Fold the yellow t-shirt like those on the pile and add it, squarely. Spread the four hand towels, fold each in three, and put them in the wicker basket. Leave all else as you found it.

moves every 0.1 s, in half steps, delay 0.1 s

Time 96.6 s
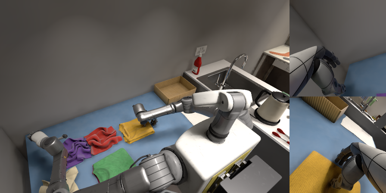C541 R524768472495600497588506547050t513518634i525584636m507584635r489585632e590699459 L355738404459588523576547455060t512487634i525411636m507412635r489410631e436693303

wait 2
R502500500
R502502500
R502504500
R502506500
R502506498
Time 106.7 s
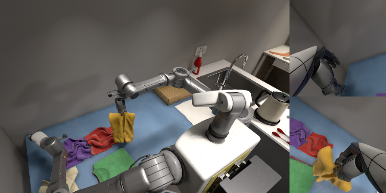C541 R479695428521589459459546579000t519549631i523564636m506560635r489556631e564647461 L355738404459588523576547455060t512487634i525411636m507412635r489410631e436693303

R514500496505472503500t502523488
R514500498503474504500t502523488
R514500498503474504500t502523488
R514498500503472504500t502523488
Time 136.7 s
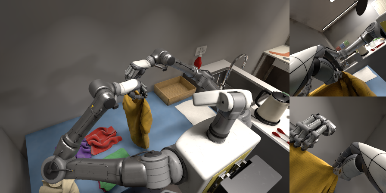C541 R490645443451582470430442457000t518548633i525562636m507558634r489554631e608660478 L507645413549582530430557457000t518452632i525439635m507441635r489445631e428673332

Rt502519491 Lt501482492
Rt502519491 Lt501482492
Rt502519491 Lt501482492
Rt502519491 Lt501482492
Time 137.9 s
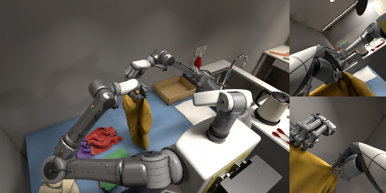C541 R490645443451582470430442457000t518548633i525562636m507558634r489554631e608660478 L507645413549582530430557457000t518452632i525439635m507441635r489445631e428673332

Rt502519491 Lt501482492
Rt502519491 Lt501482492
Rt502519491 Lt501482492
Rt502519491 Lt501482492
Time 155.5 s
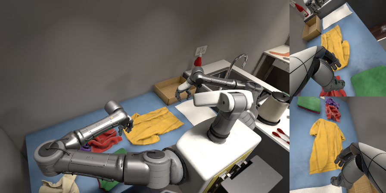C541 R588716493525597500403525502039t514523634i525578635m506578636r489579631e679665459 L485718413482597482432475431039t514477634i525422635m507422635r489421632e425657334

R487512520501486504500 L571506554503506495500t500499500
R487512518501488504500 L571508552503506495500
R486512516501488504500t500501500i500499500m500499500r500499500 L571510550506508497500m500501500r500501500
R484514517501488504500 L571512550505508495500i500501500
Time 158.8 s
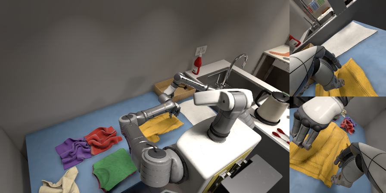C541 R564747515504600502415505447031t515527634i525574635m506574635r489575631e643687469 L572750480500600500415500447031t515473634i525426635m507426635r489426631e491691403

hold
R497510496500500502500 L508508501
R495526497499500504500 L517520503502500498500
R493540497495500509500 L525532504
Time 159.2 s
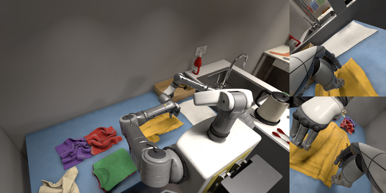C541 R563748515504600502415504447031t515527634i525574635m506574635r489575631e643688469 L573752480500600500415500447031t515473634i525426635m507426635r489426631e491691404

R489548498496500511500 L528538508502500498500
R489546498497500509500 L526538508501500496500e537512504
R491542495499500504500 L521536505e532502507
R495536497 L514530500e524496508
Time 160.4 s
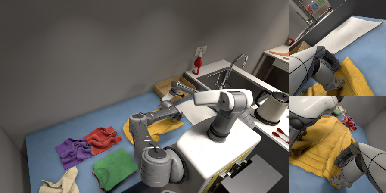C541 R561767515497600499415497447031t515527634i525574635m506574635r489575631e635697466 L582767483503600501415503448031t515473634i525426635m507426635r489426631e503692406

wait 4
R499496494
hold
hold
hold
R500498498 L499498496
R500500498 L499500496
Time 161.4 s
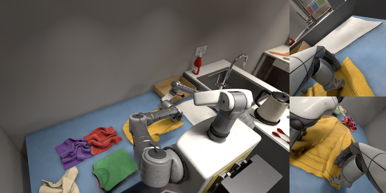C541 R561767515497600499415497447031t515527634i525574635m506574635r489575631e635697466 L582767483503600501415503448031t515473634i525426635m507426635r489426631e503692406

R499502496
R499502496 L499502496
R499502496 L499502496
R499502496 L499502496
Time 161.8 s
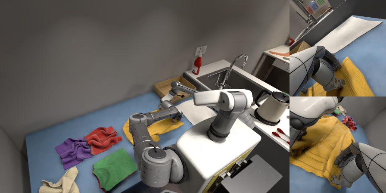C541 R561768515497600499415497448031t515527634i525574635m506574635r489575631e635698466 L582768483503600501415503448031t515473634i525426635m507426635r489426631e503693406

R499502496t500503500i500497500m500498500r500498500 Lt500497500i500502500m500502500r500502500
R499502496t501510498i499496499m500497499r500494500 L499502496t501490498i500503500r500505500
R500502498t502520495i499491498m500494498 Lt502481495i499509498m500505499r500505500
Rt502524493i499488497m500493498r500495500 L501502496t502477493i499512497m500507498r500505500
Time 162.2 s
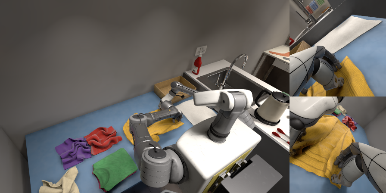C541 R561769515497600499415497447018t516536633i524570634m506571634r489570631e634698466 L581769483503600501415503448019t516464633i524430635m507429635r489430631e504693406

Rt501514495i499492498m500495499 L501502496t501487496i499508498m500505498
Rt499502500i500497500r500497500 L499502496t499499500i500501500m500502500r500503500
R499500496t498495502i500500501m500499501r500496500 L499502496t498507503i501497501r500503500
Rt498493503i500502501m500500501 Lt498508503i501496501
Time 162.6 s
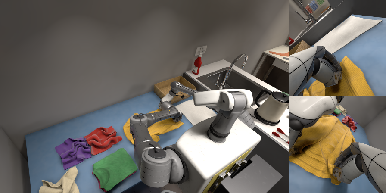C541 R561769515497600499415497447002t518547630i524564633m506566634r489567631e634698466 L582770483503600501415503448002t518453630i524437633m507433634r489433631e504694406

R499502496t498494502r500497500 L499502496t498507503i501497502r500502500
Rt498495502r500498500 Lt498505502i500497502m500499501r500502500
Rt499496502 Lt499505502
Ri501503502 L497502496m500500501r500502500
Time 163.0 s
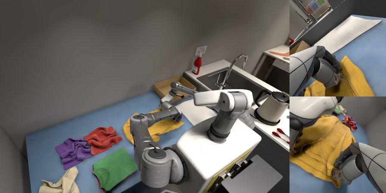C541 R561769515497600499415497447008t517540633i524564633m506566634r489563631e634698466 L582770483503600502415503448007t517458632i524436634m507434634r489436632e505694406

Rt499496501m500501501 Lt499505502r500501500
Rt499495501i501504502m500502501r500503500 Lt499507502i501496501m500498501r500498500
Rt499493501i501505501m500503501r500506500 Lt498509502i501495501m500497501r500494500
Rt499493501i501506501r500507500 Lr500493500
Ri501506501m500503500 Lt498510502i501495501m500497501
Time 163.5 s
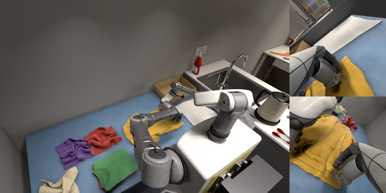C541 R561769515497600499415497447012t516537634i524564634m506567635r489565631e634698466 L582769483503600502415503448010t517459633i524435635m507433635r489435631e505694406

Rt499494501i501506502 Lt498511502m500497501
Rt500500501i500502501m500500501r500497500 Lt498510502i500499501m500499501r500502500
Rt500506499i500499500m500498500r500493500 Lt498510502i500499501
Rt501512497i499496499m500496499r500494500 Lt498510502
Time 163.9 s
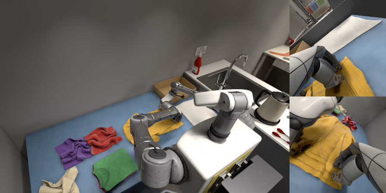C541 R561769515497600499415497447017t516535634i525566635m506569635r489569631e634698466 L582769483503600502415503448014t517462633i525432635m507432635r489430632e505694406

Rt501513496i499494498m500495498r500496500 Lt498511502
Rt501516494i499492497m500494498 Lt499505501i500499500m500499500r500503500
R502500498t500513495i499492498r500499500 Lt500494498i499505498m500502499r500506500
R502500498t500509496r500499500 Lt501484495i499510497m500505498
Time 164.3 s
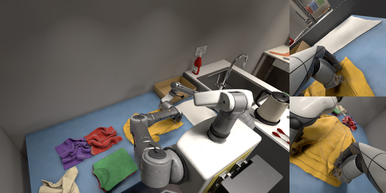C541 R560769515497600499415497447000t518547631i524562633m506564634r489563631e634698466 L582769483503600502415503448014t516463633i525433635m507433635r489433632e505694406

R502502498t500508497i500494499r500499500 L497502496t502476490i498514495m500507497
R502504498t500506498i500495499m500498500r500498500 Lt501481492
R502504498500500500500t499503499i500497499m500499500 L497500496t500490496i499506498m500503499r500501500
Rt499500501i500498500m500500501r500498500 L498502498t499494498i500506498m500501500
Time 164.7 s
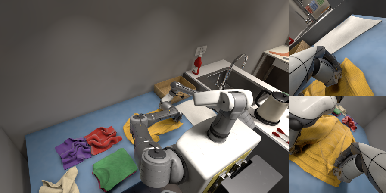C541 R560769515497600499415497447000t518547631i524562634m506562633r489562631e634698466 L582770483503600501415503448000t519450629i524440633m507439632r489438631e505694406

R502502498t499498501i500499500 L500504498t499496499i500505499m500501501r500502500
Rt499497502i500501501m500501501 Lt499500500i500503499m500500501
R502504498t499497501r500499500 Lt498502501i500501500m500499501r500502500
Rt499501500i500499500m500499500 Lt499500501i500502500m500500501
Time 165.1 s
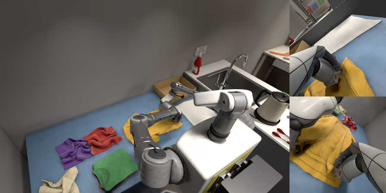C541 R560769515497600499415496447002t518544633i524562634m506563634r489560631e634698466 L582770483503600501415503448000t518452630i524441633m507440633r489440631e505694406

Rt500501500i500498500r500499500 Lt499498500i500503500
Rt500507497i500495498m500497499r500499500 Lt500490496i499506498m500502500
Rt501515494i499491497m500495499 Lt501484493i498510496m500504499r500502500
Rt502521490i498488495m500494497r500499500 Lt501483492i498511495m500504498
Rt502521491m500494498 Lt501484493i498511496
Rt502520490i498487495 L497502496t501484493m499503499
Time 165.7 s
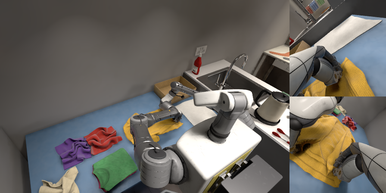C541 R560769515497600499415496447000t518547632i524561634m507560634r489558631e633698466 L582770483503600502415503448000t519450630i524442634m507443633r489443632e505694406

R502502498t502520491 Lt501484493
Rt502521490m499494497r500499500 Lt501484492i499513495m500503499r500501500
Rt502521490 Lt501484492
Rt502521490 Lt501484492m500503499
Rt502521490 L499504496t501484493i497513495r500501500
Rt502521490 Lt501484493
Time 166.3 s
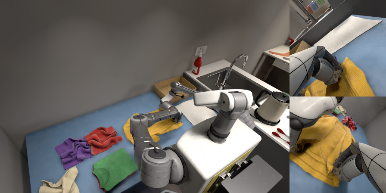C541 R560769515497600499415496447000t518547632i525561634m506559634r489557631e634698466 L582770483503600501415503448000t519449630i526442634m506445632r489444631e505694406

Rt502521490m500495498 Lt501483492
Rt502521490 Lt501483492i497514495r500501500
R499496496t502521490 L499498496t501483491m500502499
R499486496500500500500t502521490i498486495 L497486494502500500500t501483492i497514494e490488504
R498474498498500502500t502521490 L497472492t501482492r500501500e481472509
R495460497t502521491m500495498 L496460488504500497500t501483492m500503500e473468508
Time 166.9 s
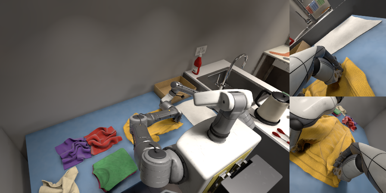C541 R560768515497600498415496447000t518547632i525561634m506559634r489557631e634698466 L582769483503600502415504448000t519449631i526442635m506446632r489445632e503693406

R493454495496500503500t502521491r500499500 L494454487503500495500t501483492e468476503
R491456497497500505500t502521490 L494454485503500495500t501483491i496515493m500503499r500501500e467484499
R488458498497500505500t502521490i497485494m500494497 L491456483503500495500t501482491m500503498e469488497
R486458498497500505500t502522490r500499500 L491460483501500494500t501482491i496516493
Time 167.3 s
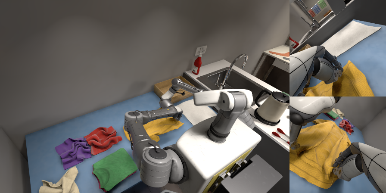C541 R559760515494600496415493448000t518548632i525561635m506559634r489557631e636695467 L581760481505600504415507448000t519448631i526441635m506447633r489446632e496688407

R489472498t502522490 L494474487t501482492i496516494
Rt502522490 Lt501482492r500498500
Rt502522490i498484494 L501498496500500500500t501482491
R502498498t502521489 Lt501482491m500503499
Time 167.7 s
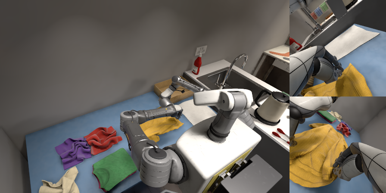C541 R557755515492600495415491448000t518548633i524562635m507559634r489556631e636693468 L580755479508600505415510448000t519448631i526441636m506447632r489446632e491686406

Rt502522489m499493497 Lt501482491i495517493
Rt502522489 Lt501482491
Rt502522490 Lt501481491
Rt502522490r500499500 Lt502481491
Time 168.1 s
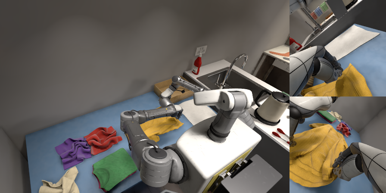C541 R557755515492600495415491448000t518548632i526561635m506558634r489556631e636693468 L580755479508600505415510448000t519448631i524440636m506447633r489444632e491687406

Rt502522490 Lt502481491i498519492m500504499
Rt502522489 Lt502481490m500504498
Rt502522489 Lt502481490
Rt502522489 Lt502480490
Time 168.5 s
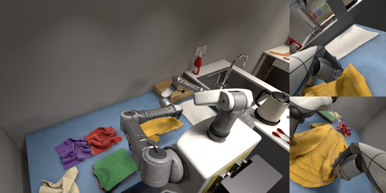C541 R557755515492600495415491448000t518548633i526561635m506558634r489555631e636693468 L580755479508600505415510448000t519448632i526441636m507448633r489444632e491687406

Rt502522489 Lt502481490
Rt502522489 Lt502481490
Rt502522489 Lt502481490
Rt502522489 Lt502481490
Rt502522489 Lt502481490
Rt502522489 Lt502481490
Rt502522489 Lt502481490
Rt502522489 Lt500488494i496513494m500501499r500499500
Rt502522489 Lt499502500i498504497m500495501r500496500
Rt502522489 Lt498511502i499498499m500492502r500494500
Rt502522489 Lt498512503i499498500m500492503
Rt502522489 Lm500494502
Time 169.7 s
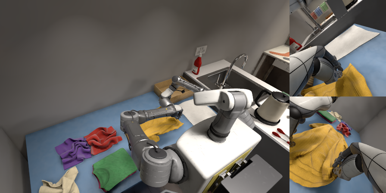C541 R557755515492600495415491448000t518548633i526561635m506558634r489555631e636693468 L580755479508600505415510448000t518453632i525440635m507442634r489440631e491687406

Rt502522489 Lt499505501i500498500m500497500r500498500
Rt502522489 Lt499505500i500495500m500495500r500495500
Rt502522489 L497500496t500501500i500499500m500499500r500499500
Rt502522489 L497502496t499503500i500497500m500497500r500497500
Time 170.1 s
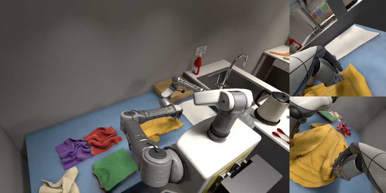C541 R557755515492600495415491448000t518548633i526561635m506558634r489555631e636693468 L580755479508600505415510448011t516463634i525436636m507436635r489435632e491687406

Rt502522489 L497504496m500499500
Rt502522489 L499504496t499505500i500495500m500495500r500495500
Rt502522489 L499504496500500502500t500501500i500499500m500499500r500499500
Rt502522489 L499506496t499504500i500496500m500496500r500496500
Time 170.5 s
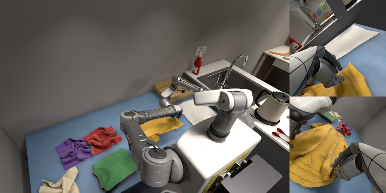C541 R557755515492600495415491448000t518548633i526561635m506558634r489555631e636693468 L579756479508600505415509448016t516465634i525433635m507433635r489433632e491687406

Rt502522489 L499506496t500501500i500499500m500499500r500499500
Rt502522489 L499508496498500500500t499505500i500495500m500495500r500495500
Rt502522489 L499508496498500502500t500501500i500499500m500499500r500499500
Rt502522489 L500508498t499504500i500496500m500496500r500496500
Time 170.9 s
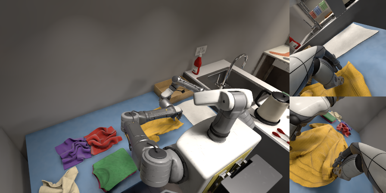C541 R557755515492600495415491448000t518548633i526561635m506558634r489555631e636693468 L579758479507600504415508447022t515469634i525430635m507430635r489430632e492688406

Rt502522489 L499510496t499506500i500494500m500494500r500494500
Rt502522489 L499512496500500502500t499509500i500491500m500491500r500491500
Rt502522489 L497516496498500502500t499509500i500491500m500491500r500491500
Rt502522489 L497522496498500502500
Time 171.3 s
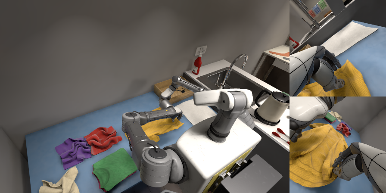C541 R557755515492600495415491448000t518548633i526561635m506558634r489555631e636693468 L579761479505600504415507448037t514476634i525423635m507423635r489422632e494689406

Rt502522489 L499526496499500504500
Rt502522489 L499524496499500504500
Rt502522489 L499516496
Rt502522489 L499508496
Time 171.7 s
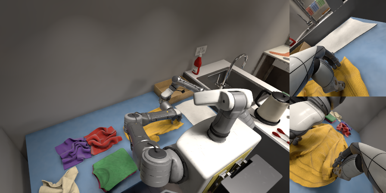C541 R557755515492600495415491448000t518548632i526561635m506558634r489555631e636693468 L579766479503600502415504448045t514480634i525419635m507418635r489418632e496690406

Rt502522489
Rt502522489
Rt502522489 L500496498
Rt502522489
Rt502522489 L499498496
Rt502522489 L499502496
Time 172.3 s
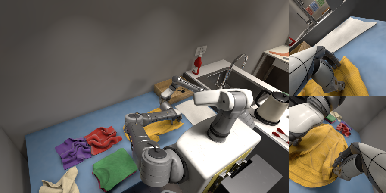C541 R557755515492600495415491448000t518548632i526561635m506558634r489555631e636693468 L579767479503600502415504448045t514480634i525419635m507418635r489418632e497691405

Rt502522489 L499504496
Rt502522489 L499502496
Rt502522489 L499502496
Rt502522489 L500502498t500498500i500502500m500502500r500502500
